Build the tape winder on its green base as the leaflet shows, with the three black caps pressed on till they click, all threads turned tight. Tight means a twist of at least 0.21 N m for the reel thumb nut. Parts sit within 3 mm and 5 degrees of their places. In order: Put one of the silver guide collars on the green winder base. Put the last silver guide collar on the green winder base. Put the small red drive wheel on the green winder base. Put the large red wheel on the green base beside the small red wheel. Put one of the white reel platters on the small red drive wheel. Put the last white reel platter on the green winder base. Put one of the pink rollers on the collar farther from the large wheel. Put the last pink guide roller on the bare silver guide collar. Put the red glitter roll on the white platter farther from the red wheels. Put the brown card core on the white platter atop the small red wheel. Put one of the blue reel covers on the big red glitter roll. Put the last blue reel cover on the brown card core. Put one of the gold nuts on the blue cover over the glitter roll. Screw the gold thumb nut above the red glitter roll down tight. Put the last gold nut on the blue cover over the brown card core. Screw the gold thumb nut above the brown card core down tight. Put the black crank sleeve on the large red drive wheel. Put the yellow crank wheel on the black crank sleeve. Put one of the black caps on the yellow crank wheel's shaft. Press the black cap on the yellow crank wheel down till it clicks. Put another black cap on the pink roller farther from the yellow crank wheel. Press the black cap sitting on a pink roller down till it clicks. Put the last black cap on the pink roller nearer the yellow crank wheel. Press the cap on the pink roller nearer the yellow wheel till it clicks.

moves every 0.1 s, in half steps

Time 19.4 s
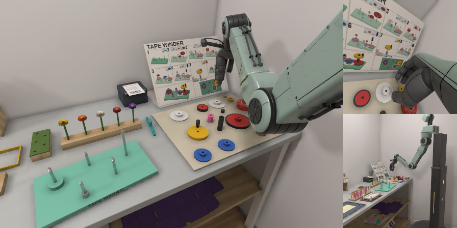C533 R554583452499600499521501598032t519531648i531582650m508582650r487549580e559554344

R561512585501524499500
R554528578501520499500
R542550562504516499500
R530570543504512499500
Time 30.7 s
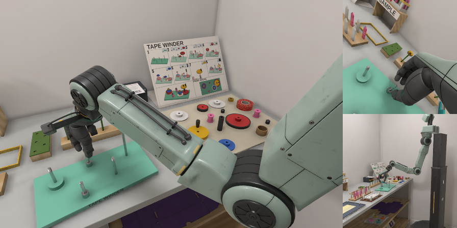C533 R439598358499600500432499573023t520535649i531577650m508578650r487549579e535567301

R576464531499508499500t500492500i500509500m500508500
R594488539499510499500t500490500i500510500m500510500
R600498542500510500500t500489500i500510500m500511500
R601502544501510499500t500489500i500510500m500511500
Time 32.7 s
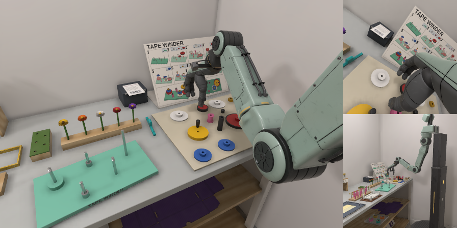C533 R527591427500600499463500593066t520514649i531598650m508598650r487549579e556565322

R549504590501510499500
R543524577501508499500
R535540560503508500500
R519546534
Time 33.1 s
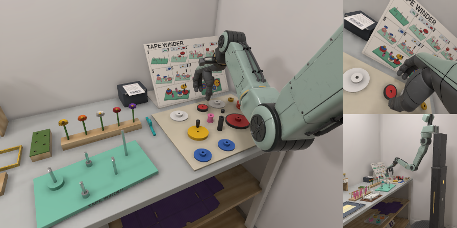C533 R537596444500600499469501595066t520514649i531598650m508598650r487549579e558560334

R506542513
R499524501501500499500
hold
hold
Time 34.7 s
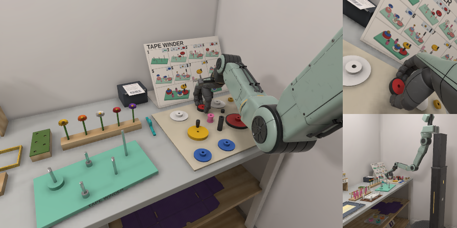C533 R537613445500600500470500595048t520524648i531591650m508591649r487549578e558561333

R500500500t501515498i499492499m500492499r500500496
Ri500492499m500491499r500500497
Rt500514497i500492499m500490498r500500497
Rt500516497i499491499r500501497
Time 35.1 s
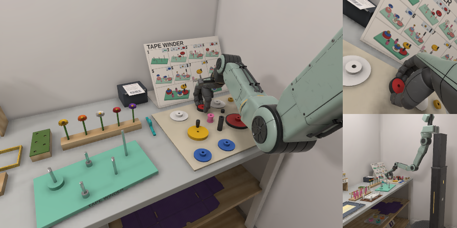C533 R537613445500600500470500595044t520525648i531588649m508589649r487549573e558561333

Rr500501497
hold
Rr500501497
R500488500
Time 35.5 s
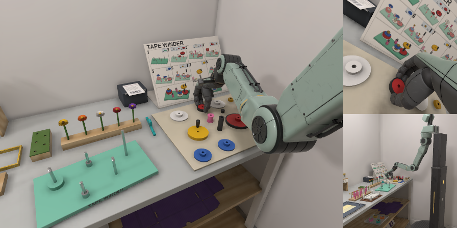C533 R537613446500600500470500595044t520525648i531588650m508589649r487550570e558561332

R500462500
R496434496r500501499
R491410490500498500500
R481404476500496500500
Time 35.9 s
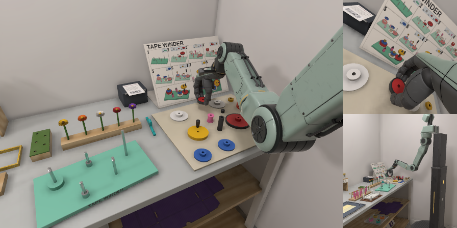C533 R536600444500600501470500595044t520525648i531588650m508589649r487551568e558560333

R471408462500494500500
R456424445497490500500
R444440432497488500500
R438460424499486501500
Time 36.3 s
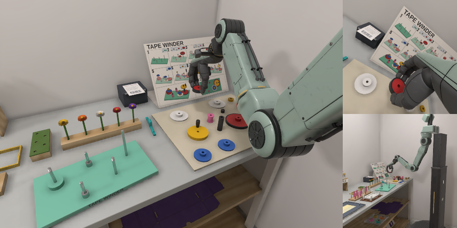C533 R528583433500600501464499593044t520525648i531588650m508589649r487551568e555562329

R432480418499486501500
R431492414497486500500
R431498414497484500500
R430500415499484501500
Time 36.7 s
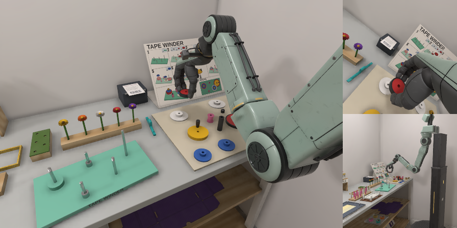C533 R513580415500600501454499589044t520525648i531588650m508589649r487551568e553566319

R431502414499486501500
R432502416497486500500
R431500414497484500500
R432500416499484501500
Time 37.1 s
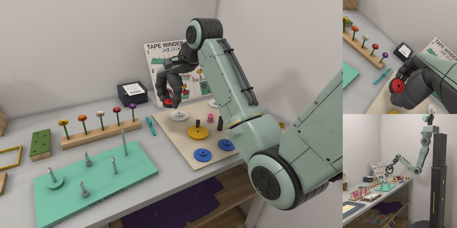C533 R498580397501600501444500583044t520525648i531588650m508589649r487551568e551568309

R432502416499486501500
R432502416499486501500
R432500416499486501500
R431500417499486501500
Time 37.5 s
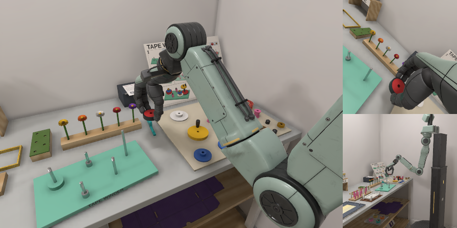C533 R483580378500600501436500577044t520525648i531588650m508589649r487551568e551570301

R431500417499484501500
R432500416499484501500
R434502417499486501500
R439516423499486501500
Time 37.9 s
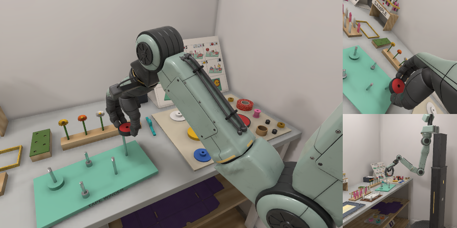C533 R468580360500600501428499569044t520525648i531588650m508589649r487551568e550570297

R448538436497488500500
R465550458499492501500
R485548481
R497536494
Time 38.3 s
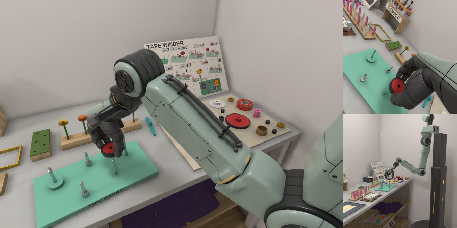C533 R460590350500600501424500565044t520525648i531588650m508589649r487551568e552571293

R500516500
hold
hold
hold
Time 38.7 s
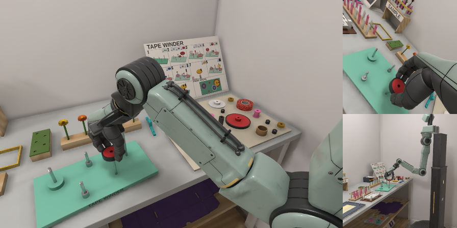C533 R460592350500600500424500565044t520525648i531588650m508589649r487551568e553571293

R500502500
R500504500
R500506500
R500508500
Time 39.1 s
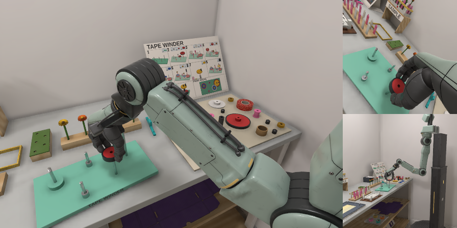C533 R460593350500600500424499565044t520525648i531588650m508589649r487551568e553571292

R500510500
R500510500
R500510500
R501510499
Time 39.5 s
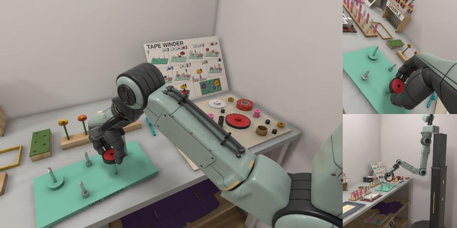C533 R460595350500600500424500565044t520525648i531588650m508589649r487551568e554571292

R501508499
R500508500
R500510500
R500510500
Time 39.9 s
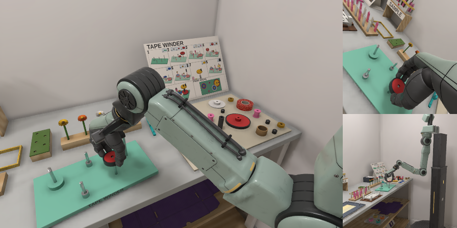C533 R460597350500600500424500565044t520525648i531588650m508589649r487551568e555571291

R500508500
R500508500
R500508500
hold
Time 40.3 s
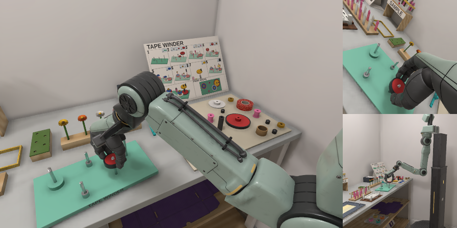C533 R460599350500600500424500565044t520525648i531588650m508589649r487551568e555571291

hold
hold
R500514500
R500532500
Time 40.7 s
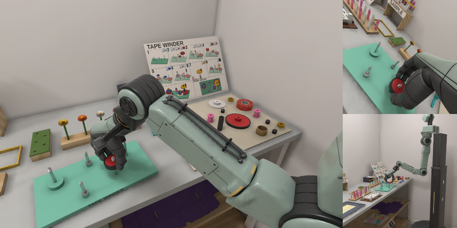C533 R460601350500600500424500565044t520525648i531588650m508589649r487551568e556571291

R500542500
R500544500t501513498i500494499m500493498
R501538499t500504500i500498500m500498500
R501530499500500500500t500499500i500501500m500501500
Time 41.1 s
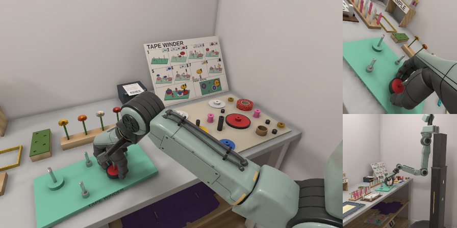C533 R460610350500600500424500565046t520524649i531588650m508589650r487551568e558571290

R500516500
Ri500501500m500501500
R500500500t500499500i500501500m500501500
Rt500497500i500503500m500503500
Rt500496500i500504500m500504500
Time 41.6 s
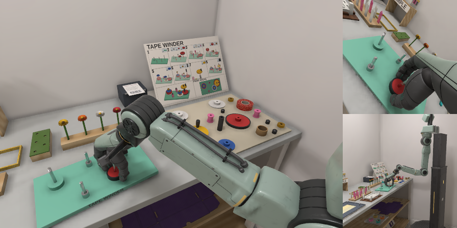C533 R460611350500600500424500565050t520522649i531591650m508592650r487551568e558571289

Rt500496500m500503500r500499502
Rm500501500r500499506
Rr500497508
Rr500498508
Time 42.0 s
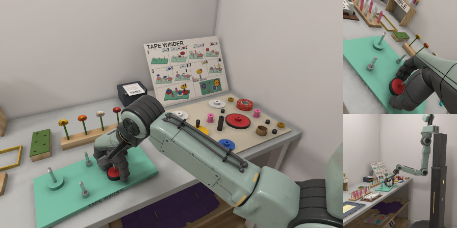C533 R460611350500600500424500565057t520518648i531594650m508594650r487549575e558571289

Rr500499506
hold
hold
R500474500
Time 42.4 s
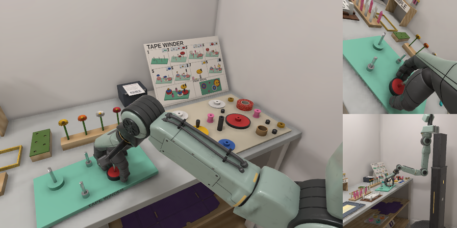C533 R460611350500600500424500565057t520518649i531594650m508594650r487548579e558571289

R500444500
R500416500
R503402503
R516400512499504499500
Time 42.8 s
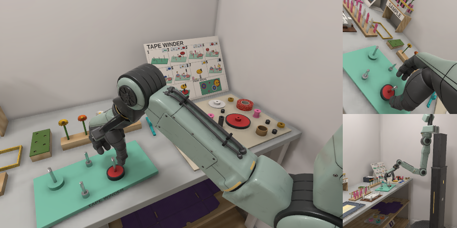C533 R461595350499600500424499565057t520518649i531594650m508594650r487548579e554571292

R537410523499508499500t500502500i500498500m500499500
R563442540499512499500t500505500i500495500m500495500
R583472554500516500500
R594492560501520499500t500504500i500495500m500495500
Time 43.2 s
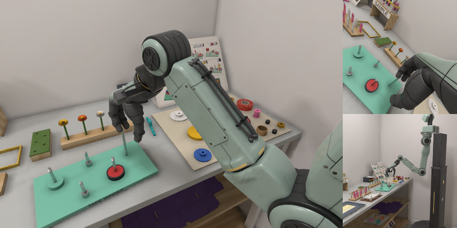C533 R475581359499600500431499572048t520522649i531589650m508590650r487548579e554571294

R596498559500520497500t500504500i500495500m500495500
R596502559500520497500m500496500
R594502560500520497500t500504500m500497500
R594502560501520499500i500498500
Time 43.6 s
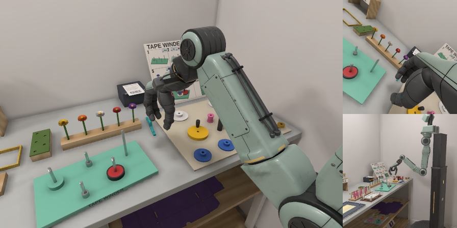C533 R496581372499600500442500582039t520527649i531585650m508585650r487548579e558571292

R594502560501520499500t499500500i499500500
R596502559500520497500t500501500i500499500m500499500
R596500562500520497500i500501500m500500501
R596500562501520499500t500501500
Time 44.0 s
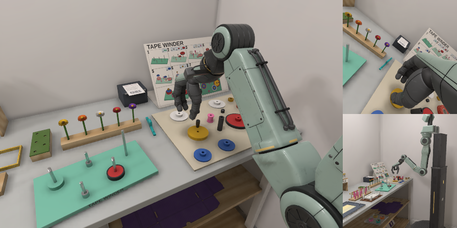C533 R517581385499600500455500589038t520528649i531584650m508585650r487548579e560571293

R594502560501520499500
R594502560500520497500m500500499
R594500560500520497500
R594500560501520499500
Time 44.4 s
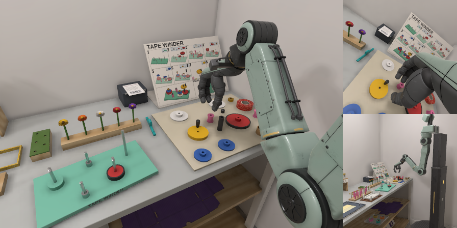C533 R534581397499600500467500594038t520528649i531585650m508585650r487548579e560571299

R594500560501520499500
R596502559500520497500
R596504559500520497500
R592514560501518499500
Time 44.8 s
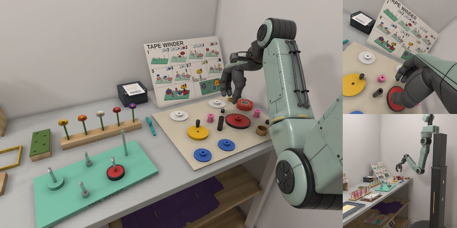C533 R557582411499600500482500598038t520528649i531585650m508585649r487548579e563569308

R585530556501518499500
R567556542501514499500
R545574529501510499500
R523570514
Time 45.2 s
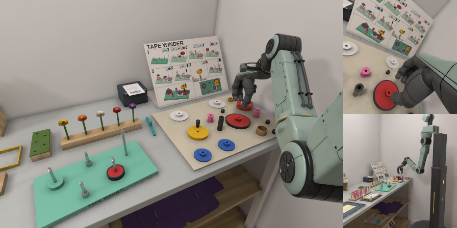C533 R570594419499600499491501600038t520528649i531585650m508585649r487548579e566568312

R508552503
R501528499
hold
hold
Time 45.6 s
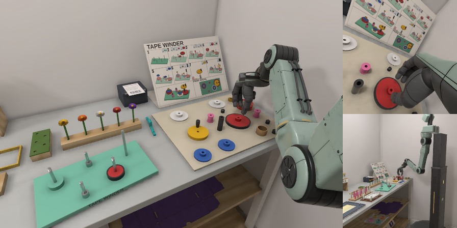C533 R571599419499600500491500600038t520528649i531585650m508585649r487548579e566569309

hold
R499516501t500501500
R499532501t500506499i500497500m500498500r500500499
R499542499t500501500i500499500m500499500r500500501
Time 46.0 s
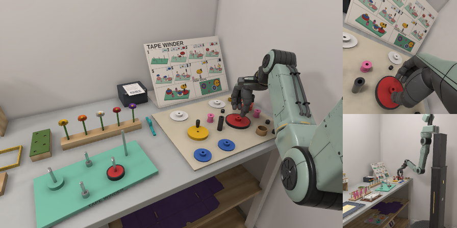C533 R571603420500600500491500600034t520531648i531583650m508584649r487548579e565569308

R499544499t500503500i500499500m500499500r500500501
R500538500t500508499i499496499m500496499r500500498
R500526500t500501500i500497500m500498500r500499500
R500514500i500499500r500500501
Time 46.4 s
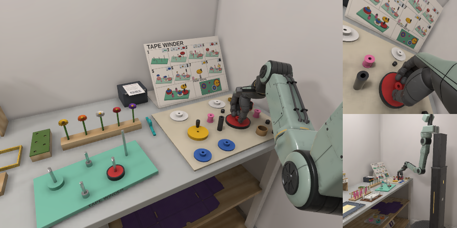C533 R570610419499600500491500600026t520535648i530581649m508581649r487548578e565570306

Rt500504499i500498500m500498500r500501500
Rt501513497i499495499m500494498r500500497
Rt501513497i499494499r500500496
Rt501513496i499493498m499494498r500500496
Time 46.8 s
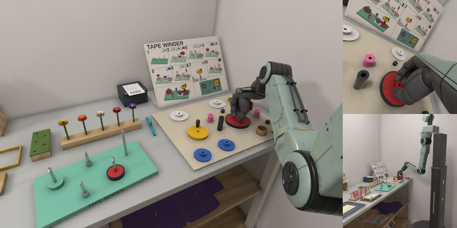C533 R570611419499600500491500600016t520542646i530576649m508578648r487548576e565570306

Rr500500497
Rt500508498i500496499r500500497
Rt500505499i500498500m500496499r500501497
Rr500501497
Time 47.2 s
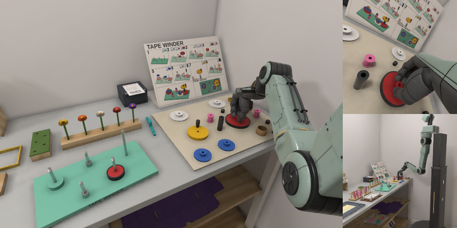C533 R570611419500600500491500600015t520542647i530576649m508577648r487549572e565570306

Ri500497500r500501497
R500496500t500506498i500497499m500495499r500501497
R500476500r500501497
R499450499t500507498i500497499r500501498
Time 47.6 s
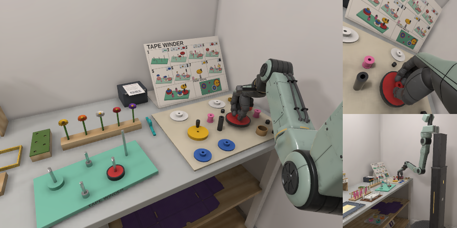C533 R570609419499600500491500600015t520542647i530575649m508577649r487550569e565570306

R489424494t500508498m500495498r500501499
R474408489499496499500
R454412479499492499500t500510497i499496499m500494498
R435428470500488500500t500512497i499495499m500493498
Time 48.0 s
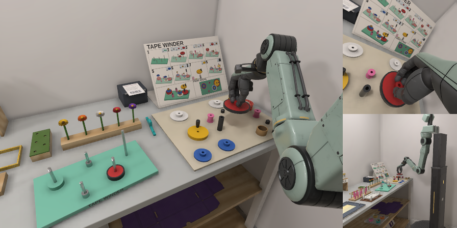C533 R565591417500600500489500599015t520542647i530575649m508577649r487551568e564569309

R417452462500486500500t501513496m500492497
R407470457499484501500i499494498m500491497
R405484454499482501500t501513496
R405490454499482501500
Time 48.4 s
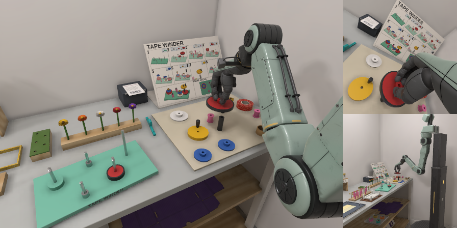C533 R543583406501600501476500597014t520542647i530574649m508576649r487551568e561570305

R405494454499484501500t500514496
R403492455499484501500
R403492455499482501500
R403492455499482501500
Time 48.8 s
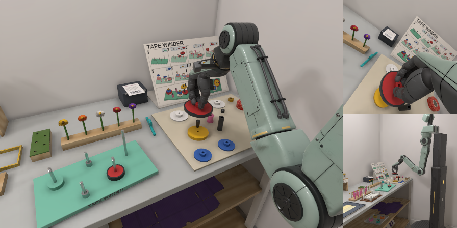C533 R522582396501600500464500593014t520542648i530574649m508576649r487551568e558570301

R405492454499482501500
R405492454499484501500
R405494454500484503500
R403492455500482503500
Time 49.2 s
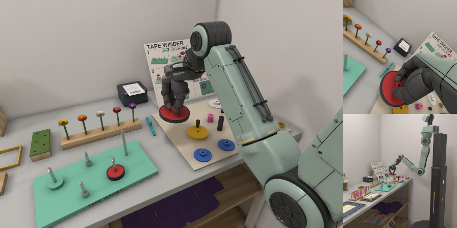C533 R501580386501600500452500588014t520542648i530574649m508576649r487551568e555570299

R403492455499482501500
R405492457499484501500
R405492457500484503500
R406492455500482503500
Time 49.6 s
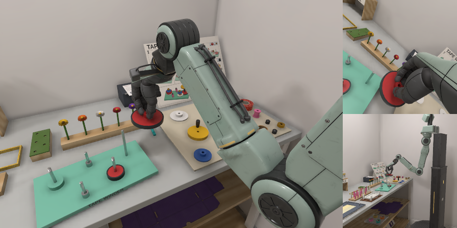C533 R480578376500600500442500581014t520542648i530574649m508576649r487551568e550570301

R410492457500484500500
R420494462500486500500
R443506473499490501500
R468518486499494501500
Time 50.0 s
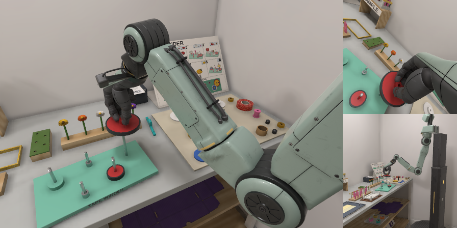C533 R465579369501600500434501576014t520542648i530574649m508576649r487551568e543568303

R489514494
hold
R501498501500500503500
hold
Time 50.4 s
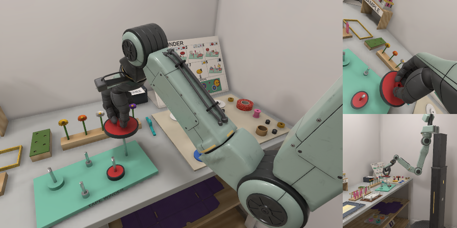C533 R464580369500600500434500575014t520542648i530574649m508576649r487551568e544569302

R500500500t501515495i500496500
hold
R503502497t501516495i499494499m499490497
R503504497
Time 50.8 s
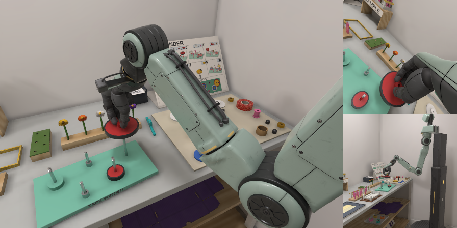C533 R465581368500600500434500575013t520543648i530574650m508576649r487551568e544569302

R503506497
R501508499
R501508499
R501510499
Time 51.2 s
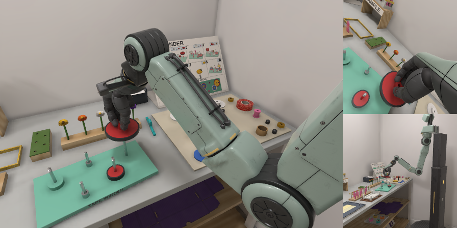C533 R465582368500600500434500575013t520543648i530574650m507576650r487551568e545569301

R500510500
R500510500
hold
hold
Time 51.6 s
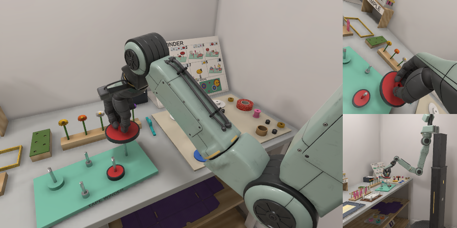C533 R465584368500600500434500575013t521543648i530574650m507576650r487551568e546569300

hold
R500522500
R500544500t500516494i499493498m500489496
R500558500
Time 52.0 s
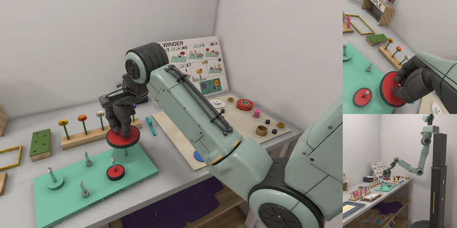C533 R465591368500600500434500575013t521543648i530574650m508576650r487551568e547570299

R500562500
R500562500
R500562500t499512496i500495499m500492497
R500556500t500504499i500499500m500497499
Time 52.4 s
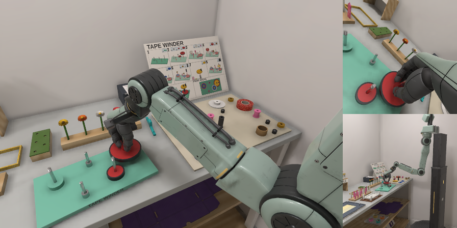C533 R465604368500600500434501575014t520542648i530574650m508576650r487551568e551570296

R500544500t501500500i500501500m500501500
R500524500t500500499
Rt500500499i500501500m500501500
Ri500501500m500501500
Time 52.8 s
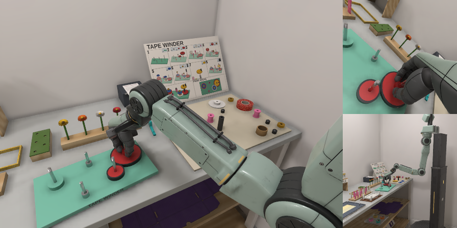C533 R465609368500600500434500575017t521540648i530575650m508577650r487551568e552571295

Rt500498500i500504500m500503500
Rt499493501i500506500m500505500r500499503
Rt499491501i500507500m500505500r500498507
Rt499494501m500503500r500497508
